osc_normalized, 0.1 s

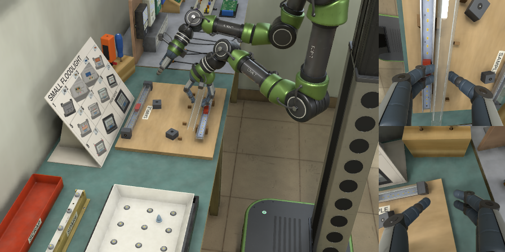R 628 -210 92, 52 -6 -85, -12 -99 0, 44, tips 0 -31 145, 12 30 146, -12 30 146. L 446 -2 88, 12 0 -99, 99 0 12, 20, tips 0 18 144, 12 -19 146, -12 -19 146. Base. Camera 226 1437 1062, 14 -79 -60, -99 -17 0

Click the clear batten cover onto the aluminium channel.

[0.000, 0.000, 0.000, 0.000, 0.000, 0.000, 0.30, 0.000, 0.000, 0.000, 0.000, 0.000, 0.000, 0.000, 0.000, 0.000, -0.029, 0.002, -0.005, 0.000, 0.000, 0.000, 0.91, 0.000, 0.000, 0.000, 0.000, 0.000, 0.000, 0.000, 0.000, 0.000, 0.000, 0.000, 0.000]
